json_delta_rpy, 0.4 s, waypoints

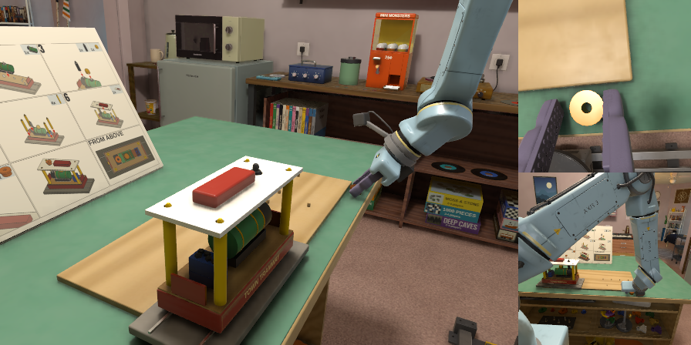R 448 -357 16, 63 5 -78, 8 -100 0, 34. Camera 326 352 295, 40 -84 -36, -89 -45 4

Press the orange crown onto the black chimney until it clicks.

{"arm": {"position": {"x": 0.0, "y": 0.1, "z": 0.0}, "rotation": {"roll": 0.0, "pitch": 0.0, "yaw": -0.5}, "grip": 0.22}}
